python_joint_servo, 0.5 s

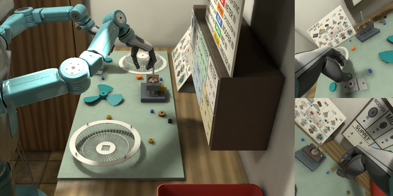R joints 108 2 -67 58 47 -95 59, 681 -33 1027, 0 0 -100, 98 -20 0, 24, tips 15 28 124, 24 66 125, 6 66 126. L joints 93 71 -71 103 81 -62 28, 576 335 928, -2 -17 -99, -99 14 0, 36, tips 15 -22 125, 24 -72 126, 7 -72 125. Torso joints 192. Base. Camera 367 -1223 1671, 23 81 -54, 96 -26 1
right.servo_j([1.883, 0.035, -1.169, 1.020, 0.823, -1.651, 1.029])
right.gripper.move(0.024)
right.move_thumb(0.015, 0.028, 0.124)
right.move_index(0.024, 0.066, 0.125)
right.move_middle(0.006, 0.066, 0.126)
left.servo_j([1.618, 1.234, -1.240, 1.798, 1.406, -1.078, 0.494])
left.gripper.move(0.036)
left.move_thumb(0.015, -0.022, 0.125)
left.move_index(0.024, -0.072, 0.126)
left.move_middle(0.007, -0.072, 0.125)
torso.move(0.192)
base.move(0.000, 0.000, 0.000)

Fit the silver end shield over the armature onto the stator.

right.servo_j([1.883, 0.034, -1.169, 1.017, 0.824, -1.650, 1.028])
right.move_thumb(0.015, 0.027, 0.124)
right.move_index(0.024, 0.067, 0.125)
left.servo_j([1.587, 1.308, -1.257, 1.868, 1.345, -1.066, 0.328])
left.move_thumb(0.015, -0.021, 0.125)
